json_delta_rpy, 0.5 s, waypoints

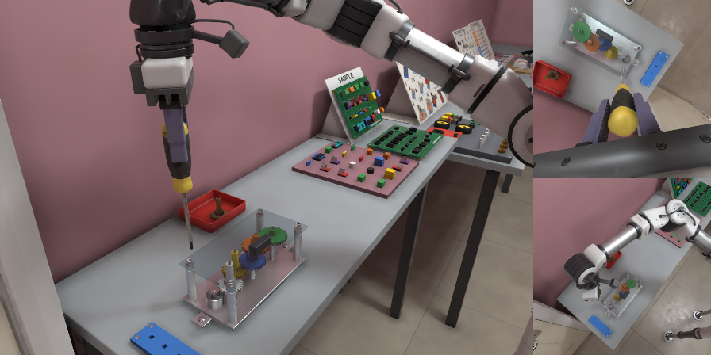R 492 493 1070, -1 -3 -100, -87 50 0, 33. Base. Camera 12 692 1275, 73 -52 -44, -58 -82 1

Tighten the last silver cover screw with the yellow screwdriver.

{"arm": {"position": {"x": -7.9, "y": -63.0, "z": 6.3}, "rotation": {"roll": 0.1, "pitch": 0.3, "yaw": 68.9}, "grip": 0.21}}
